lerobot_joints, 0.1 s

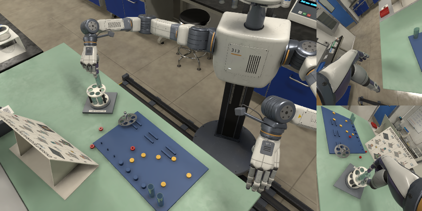R joints 111 115 -90 85 110 -80 -49, 308 -669 189, 7 0 -100, 94 33 7, 10, tips 15 30 124, 16 64 125, 7 45 62, -10 43 56, -22 42 51. L joints 80 30 -60 100 52 -98 56, 608 112 230, 0 0 -100, -100 0 0, 96, tips 15 12 123, 21 -106 124, 4 -106 125, -13 -107 122, -28 -104 102. Torso joints 626. Base. Camera 1084 14 1008, -61 -28 -74, -37 93 -6
{"right_j1.pos": 111.4, "right_j2.pos": 115.4, "right_j3.pos": -90.3, "right_j4.pos": 85.3, "right_j5.pos": 109.5, "right_j6.pos": -80.3, "right_j7.pos": -49.2, "right_grip.pos": 10, "right_thumb_x.pos": 15.2, "right_thumb_y.pos": 30.1, "right_thumb_z.pos": 124.3, "right_index_x.pos": 15.6, "right_index_y.pos": 64.2, "right_index_z.pos": 125.2, "right_middle_x.pos": 6.7, "right_middle_y.pos": 45.1, "right_middle_z.pos": 62.4, "right_ring_x.pos": -10.5, "right_ring_y.pos": 43.0, "right_ring_z.pos": 55.8, "right_little_x.pos": -22.0, "right_little_y.pos": 41.9, "right_little_z.pos": 51.1, "left_j1.pos": 80.1, "left_j2.pos": 30.3, "left_j3.pos": -59.6, "left_j4.pos": 99.9, "left_j5.pos": 51.6, "left_j6.pos": -97.8, "left_j7.pos": 55.9, "left_grip.pos": 100, "left_thumb_x.pos": 15.1, "left_thumb_y.pos": 12.0, "left_thumb_z.pos": 123.1, "left_index_x.pos": 21.1, "left_index_y.pos": -105.7, "left_index_z.pos": 124.2, "left_middle_x.pos": 4.0, "left_middle_y.pos": -106.2, "left_middle_z.pos": 125.3, "left_ring_x.pos": -12.5, "left_ring_y.pos": -106.9, "left_ring_z.pos": 121.5, "left_little_x.pos": -28.1, "left_little_y.pos": -104.4, "left_little_z.pos": 102.2, "t1.pos": 626.5, "forward.pos": 0.0, "left.pos": 0.0, "turn_left.pos": 0.0}

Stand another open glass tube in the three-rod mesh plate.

{"right_j1.pos": 111.4, "right_j2.pos": 115.6, "right_j3.pos": -90.9, "right_j4.pos": 85.4, "right_j5.pos": 109.6, "right_j6.pos": -79.8, "right_j7.pos": -49.4, "right_grip.pos": 0, "right_thumb_x.pos": 16.0, "right_thumb_y.pos": 42.6, "right_thumb_z.pos": 121.0, "right_index_x.pos": 16.5, "right_index_y.pos": 53.4, "right_index_z.pos": 122.3, "right_middle_x.pos": 6.7, "right_middle_y.pos": 45.2, "right_middle_z.pos": 62.4, "right_ring_x.pos": -10.7, "right_ring_y.pos": 43.3, "right_ring_z.pos": 55.4, "right_little_x.pos": -21.6, "right_little_y.pos": 41.9, "right_little_z.pos": 51.3, "left_j1.pos": 80.1, "left_j2.pos": 30.4, "left_j3.pos": -59.6, "left_j4.pos": 99.9, "left_j5.pos": 51.6, "left_j6.pos": -97.8, "left_j7.pos": 55.9, "left_grip.pos": 100, "left_thumb_x.pos": 15.1, "left_thumb_y.pos": 12.0, "left_thumb_z.pos": 123.1, "left_index_x.pos": 21.1, "left_index_y.pos": -105.7, "left_index_z.pos": 124.2, "left_middle_x.pos": 4.0, "left_middle_y.pos": -106.2, "left_middle_z.pos": 125.3, "left_ring_x.pos": -12.5, "left_ring_y.pos": -106.9, "left_ring_z.pos": 121.5, "left_little_x.pos": -28.1, "left_little_y.pos": -104.4, "left_little_z.pos": 102.2, "t1.pos": 626.5, "forward.pos": 0.0, "left.pos": 0.0, "turn_left.pos": 0.0}
